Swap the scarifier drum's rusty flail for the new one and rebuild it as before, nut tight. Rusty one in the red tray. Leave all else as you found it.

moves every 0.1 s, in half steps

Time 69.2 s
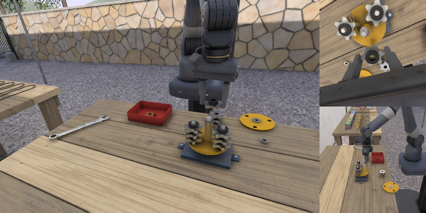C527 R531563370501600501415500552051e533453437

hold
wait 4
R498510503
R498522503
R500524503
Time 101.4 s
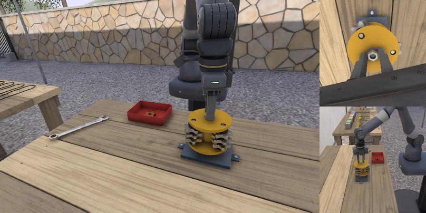C527 R527566359500600501505499600027e531458428

R499498502500394500500
R499498502500392500500
R499498502500394500500
R500500503500392500500
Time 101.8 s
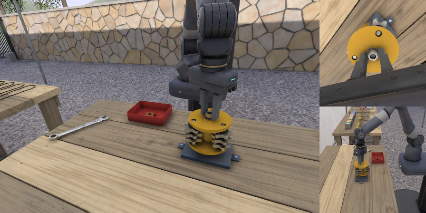C527 R527566359500600501432499573027e531458428

R500500503500394500500
R499498502500392500500
R499498502500392500500
R499498502500392500500
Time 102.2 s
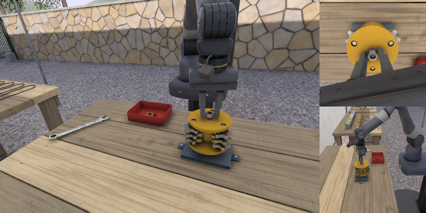C527 R527566359500600500400500502027e531458428

R499498502500392500500
R499498502500390500500
R500500503500392500500
R500500503500394500500
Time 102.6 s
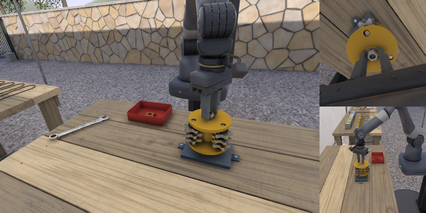C527 R527566359500600500429500429027e531458428

R499498502500394500500
R499498502500394500500
R499498502500392500500
R500500503500390500500
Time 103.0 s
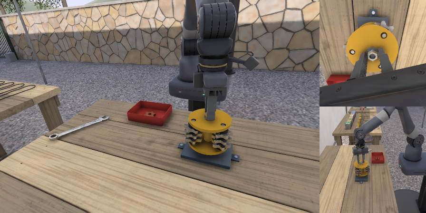C527 R527566359500600501501501400027e531458428

R499498502500392500500
R499498502500400500500
R499498502500436500500
R499500504500476500500
